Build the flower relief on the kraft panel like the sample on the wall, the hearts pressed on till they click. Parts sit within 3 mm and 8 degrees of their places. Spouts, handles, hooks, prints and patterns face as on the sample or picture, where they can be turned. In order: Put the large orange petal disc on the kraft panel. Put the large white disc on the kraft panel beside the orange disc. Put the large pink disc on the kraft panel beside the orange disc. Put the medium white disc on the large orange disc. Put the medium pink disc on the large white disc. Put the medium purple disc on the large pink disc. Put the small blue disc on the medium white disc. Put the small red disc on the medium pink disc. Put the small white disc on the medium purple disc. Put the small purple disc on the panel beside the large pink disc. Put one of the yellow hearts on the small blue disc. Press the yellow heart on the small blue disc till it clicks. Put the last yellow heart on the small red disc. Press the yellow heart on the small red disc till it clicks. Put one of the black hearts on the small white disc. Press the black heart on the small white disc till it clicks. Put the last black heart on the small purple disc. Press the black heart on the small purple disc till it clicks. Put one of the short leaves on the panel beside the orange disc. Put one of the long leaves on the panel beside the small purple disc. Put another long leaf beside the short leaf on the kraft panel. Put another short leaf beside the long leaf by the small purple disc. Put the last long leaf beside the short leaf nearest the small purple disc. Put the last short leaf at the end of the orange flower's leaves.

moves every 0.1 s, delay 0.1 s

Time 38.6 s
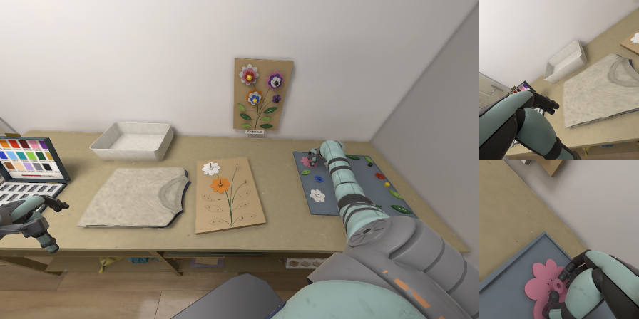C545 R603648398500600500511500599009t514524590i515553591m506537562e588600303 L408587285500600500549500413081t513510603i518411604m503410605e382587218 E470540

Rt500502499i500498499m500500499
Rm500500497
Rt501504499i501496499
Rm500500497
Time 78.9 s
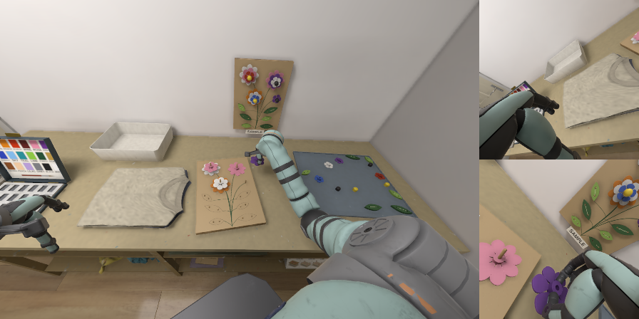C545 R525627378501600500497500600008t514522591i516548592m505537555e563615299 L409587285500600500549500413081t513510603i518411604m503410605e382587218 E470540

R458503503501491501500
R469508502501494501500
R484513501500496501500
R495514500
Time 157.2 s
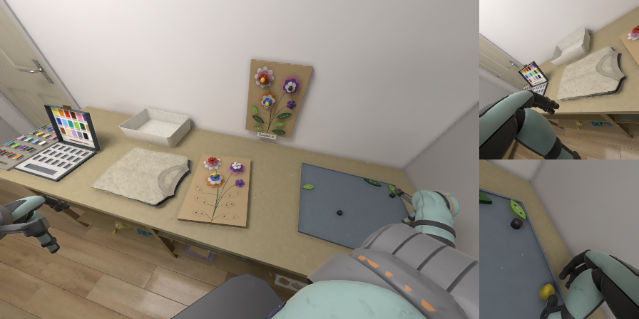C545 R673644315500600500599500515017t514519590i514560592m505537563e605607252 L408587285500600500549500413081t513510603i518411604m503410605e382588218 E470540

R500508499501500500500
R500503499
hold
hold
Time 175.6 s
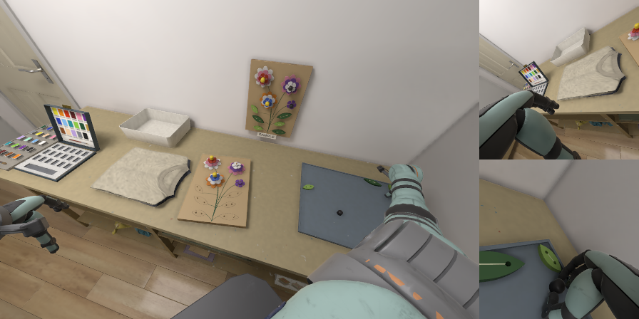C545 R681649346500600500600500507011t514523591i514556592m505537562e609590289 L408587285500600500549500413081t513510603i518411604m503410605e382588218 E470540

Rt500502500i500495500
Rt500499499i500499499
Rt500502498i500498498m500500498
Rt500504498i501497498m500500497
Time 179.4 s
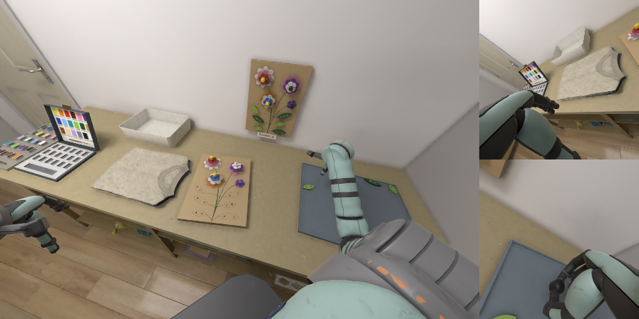C545 R597627362500600500572499569007t515525590i515552592m505537553e585616279 L408587285500600500549500413081t513510603i518411604m503410605e382587218 E470540

R446498509500487500500e484503512
R446498509500487501500
R446499509500487501500
R447499510500487501500
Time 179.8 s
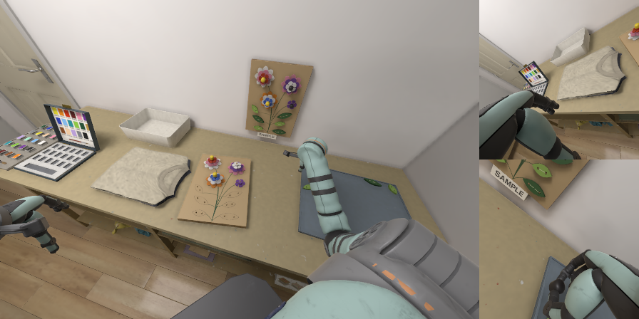C545 R573627367501600500557499582008t515525590i515551592m505538552e577618284 L409587285500600500549500413081t513510603i518411604m503410605e382587218 E470540

R447498509500487501500
R447498509500487501500e482497516
R447498509500487501500e483495516
R447498509500487501500e481494517
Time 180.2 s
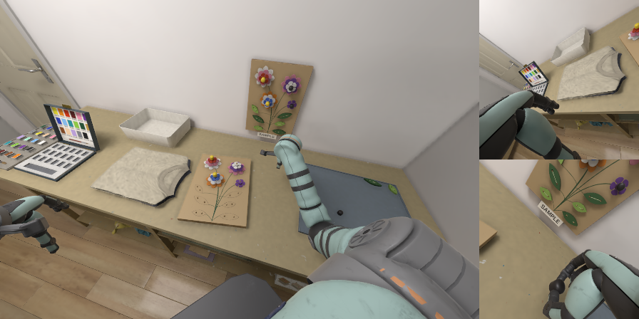C545 R549627372501600500539500592008t515525590i515551592m505538552e568618291 L409587285500600500549500413081t513510603i518411604m503410605e382587218 E470540

R447499509500487501500
R448499509501487501500
R447498509501487501500
R449499509500488500500
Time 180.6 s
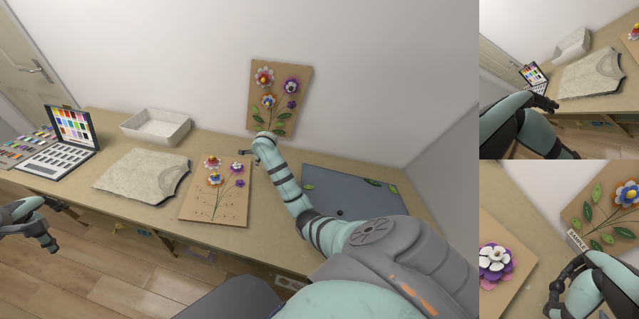C545 R525627377500600500520500598008t515525590i515551592m505538552e559615298 L409587285500600500549500413081t513510603i518411604m503410605e382587218 E470540

R457503507500490500500
R468509505500492501500
R483514503500495502500
R496515501e506500501
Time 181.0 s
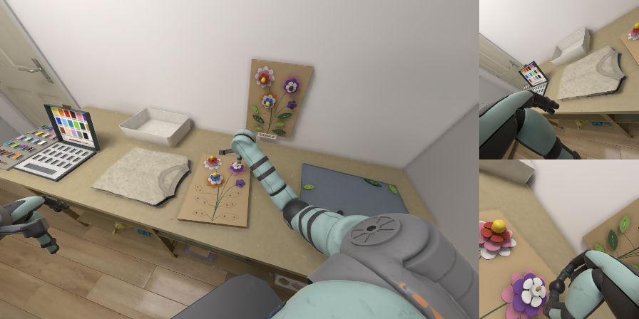C545 R506629380501600500505500600008t515525590i515551592m505538552e551612304 L409587285500600500549500413081t513510603i518411604m503410605e382587218 E470540

R502510499
hold
hold
hold
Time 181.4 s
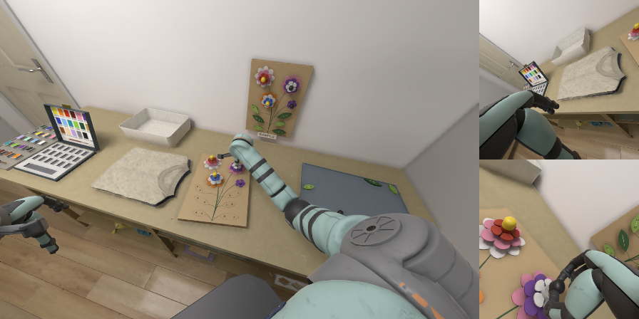C545 R504634380500600500503500600008t515525590i515551592m505538552e552612304 L409587285500600500549500413081t513510603i518411604m503410605e382587218 E470540

hold
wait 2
R502499500
hold
hold
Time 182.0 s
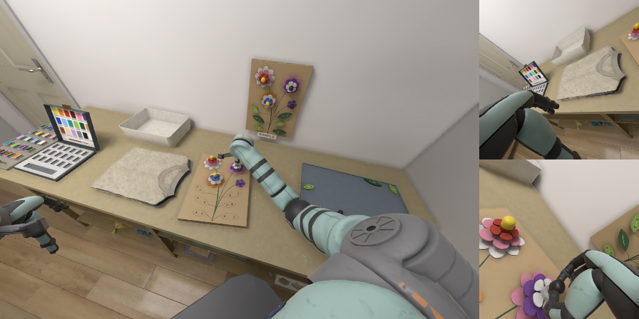C545 R505634381500600500503500600008t515525590i515551592m505538552e553612304 L409587285500600500549500413081t513510603i518411604m503410605e382587218 E470540

R500498499
hold
R501500499501500499500
R501503499
R501503499
R501503499
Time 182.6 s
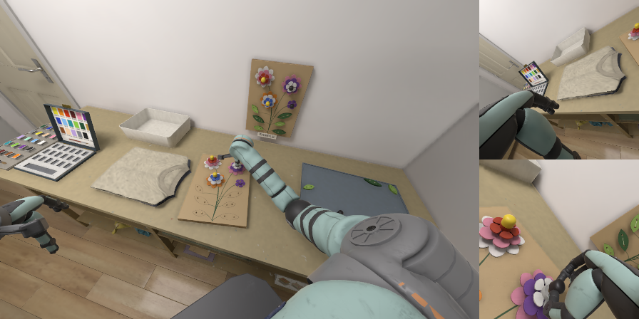C545 R505635381501600501503499600008t515525590i515551592m505538552e553612304 L409587285500600500549500413081t513510603i518411604m503410605e382587218 E470540

R501503499
R500503499
hold
hold
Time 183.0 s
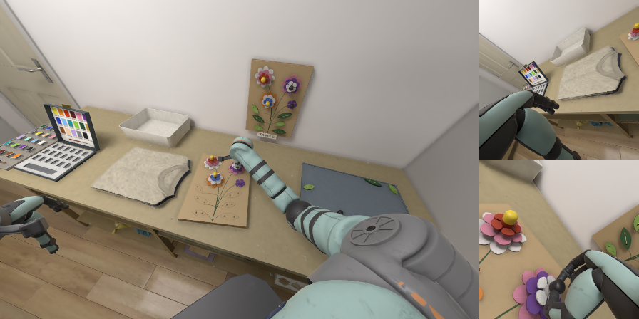C545 R505637381501600501503499600008t515525590i515551592m505538552e553612304 L409587285500600500549500413081t513510603i518411604m503410605e382587218 E470540

hold
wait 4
Rt500501500i501497499
Rt501500500i500499500
Rt500499500i500501500
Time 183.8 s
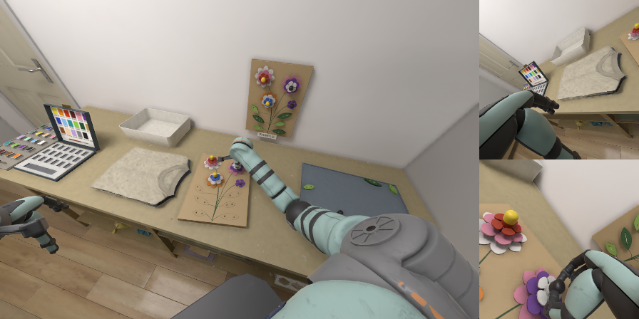C545 R505637381500600501503499600008t515524591i515551592m505538552e553612304 L409587285500600500549500413081t513510603i518411604m503410605e382587218 E470540

Rt500498500i500502500
Rt499497500i499502500
Rt499497500i499503500
Rt499497500i499505500m500500502
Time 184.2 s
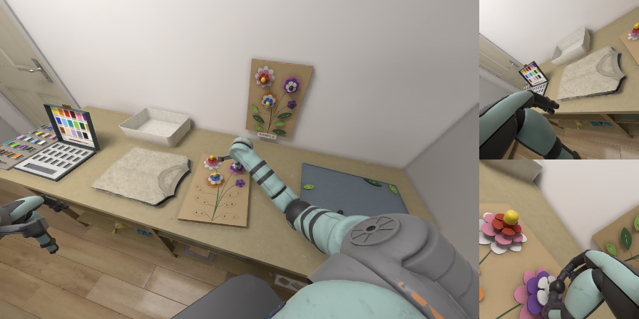C545 R505637381500600501503499600011t515522591i515554592m505538552e553612304 L409587285500600500549500413081t513510603i518411604m503410605e382587218 E470540

Rt500499499i500504499m500499505
hold
Rt500501500m500500505
R500496499m500500505
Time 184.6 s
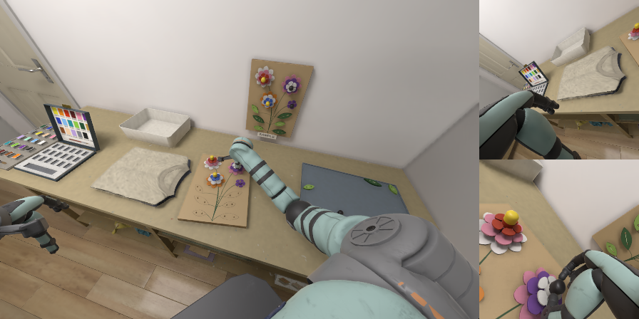C545 R505637381500600501503499600015t514520590i514558592m505537556e553612304 L409587285500600500549500413081t513510603i518411604m503410605e382587218 E470540

R501491499m500500504
R501488499t500505500i500495500m500500503
R501488499
R501491499t501504500i501495500
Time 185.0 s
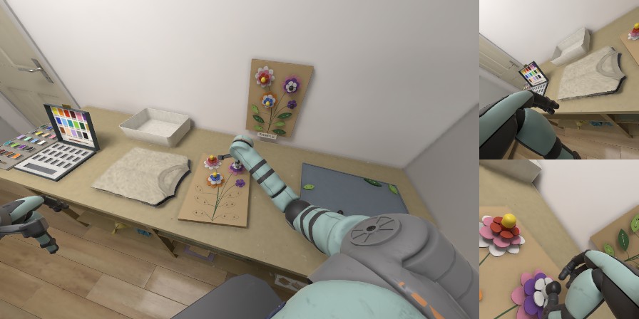C545 R505634381500600501503499600013t514522591i514557591m505537561e553612304 L409587285500600500549500413081t513510603i518411604m503410605e382587218 E470540

Ri501495500
R500499500i500495500
R500503500t500502500i500495500
R500505499t500503500i501495500
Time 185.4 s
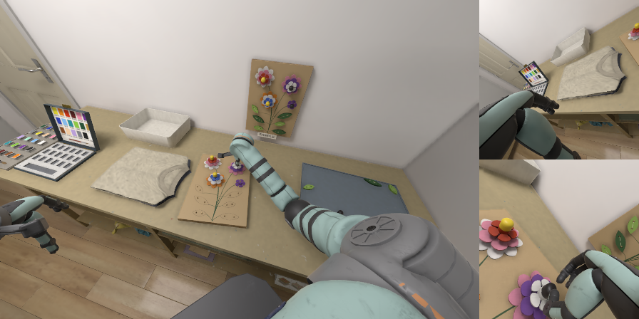C545 R505632381500600501503499600006t515526591i515551592m505537562e552612304 L409587285500600500549500413081t513510603i518411604m503410605e382587218 E470540

R501506499t500503500i501495500
R501507499t500503500i501495500
R501510499t500504500i500495500
R501513499t500505500
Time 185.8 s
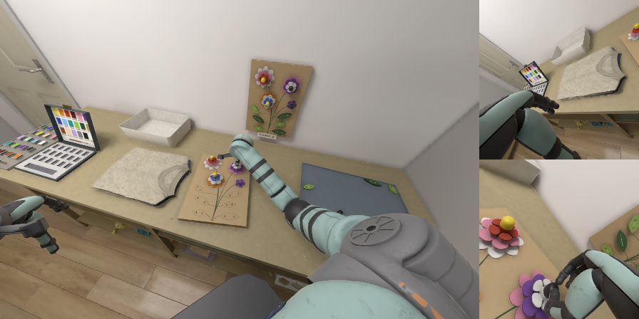C545 R505634381500600501503499600003t515527591i516548592m505537562e552612305 L409587285500600500549500413081t513510603i518411604m503410605e382587218 E470540

R501515498
R501517499
hold
Rt501504501i500500501
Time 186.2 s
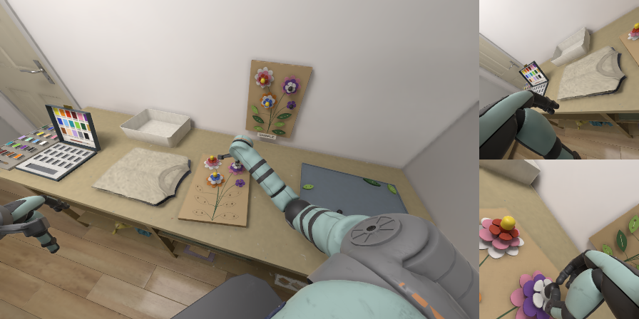C545 R505634383500600502503498600003t514527590i515549591m505537562e552612306 L408587285500600500549500413081t513510603i518411604m503410605e382588220 E470540

hold
R502516499t501501500i500498500
Rt502507498i501492498m500499498
Rt502512496i502487495m500500497
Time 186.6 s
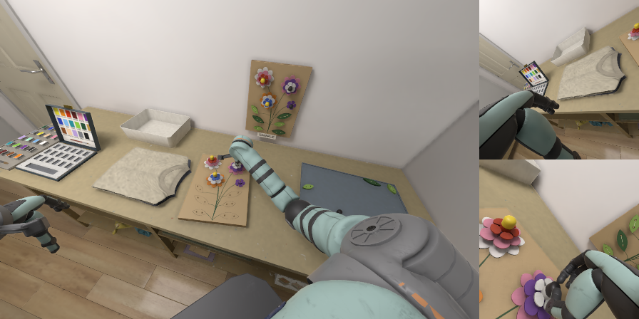C545 R505635382500600502503498600003t514528588i515550590m505537562e552612306 L408587285500600500549500413081t513510603i518411604m503410605e382588220 E470540

R501509500t502510498i502489497m500500498
R502499500t501502501i499499501m500500501
R505486499t500491504i497513505m500500502
R511474496t500487504i497518505m500500502e503498501
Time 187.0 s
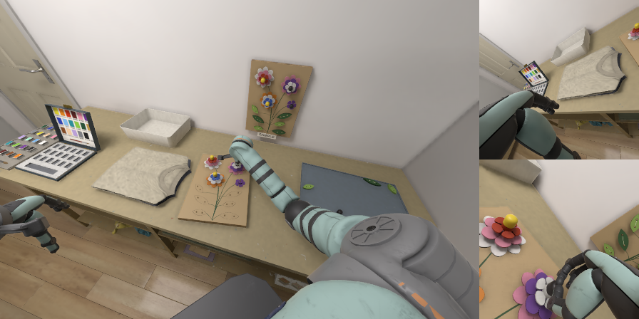C545 R505635381500600501503499600000t514532587i517542587m506537560e552612305 L408587285500600500549500413081t513510603i518411604m503410605e382587219 E470540

R523475487500501500500t500489503e512502495
R538487478500502500500t500494501
R546496475i499502500
R549499476499502500500
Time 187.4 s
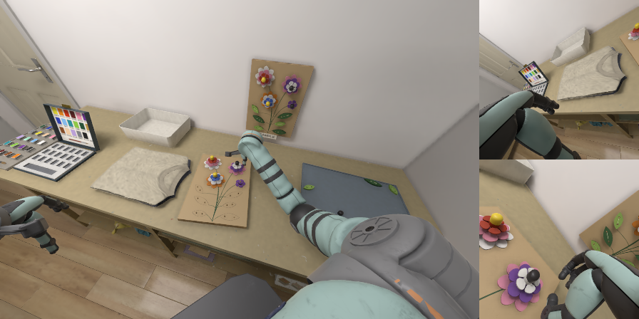C545 R515627375500600501505499600016t514520591i514560592m505537562e558614300 L409587284500600500549500413081t513510603i518411604m503410605e382587218 E470540

R550500478499502500500
R551500480500502499500e536503475
R551499482500502499500
R552499483499502500500
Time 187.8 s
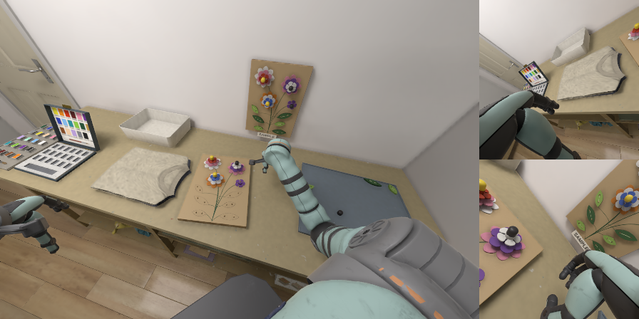C545 R536627366500600501507499600017t514519591i514560592m505537562e573618288 L409587285500600500549500413081t513510603i518411604m503410605e382587218 E470540

R552499484499502500500
R551499485500502499500
R551499485500502499500
R552499485500502500500
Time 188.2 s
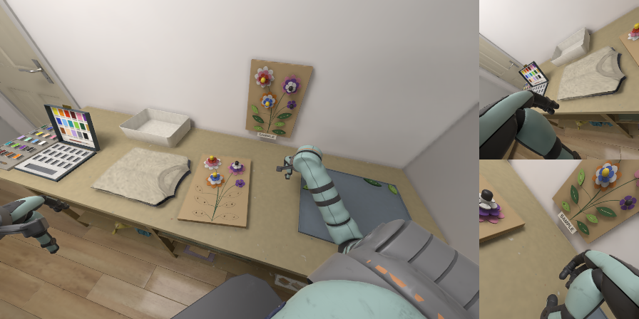C545 R559627359500600501510499600017t514519591i514560592m505537562e587616276 L408587285500600500549500413081t513510603i518411604m503410605e382587218 E470540

R551500484500502500500
R549501480500502499500
R547503475500502499500
R544505471500502500500
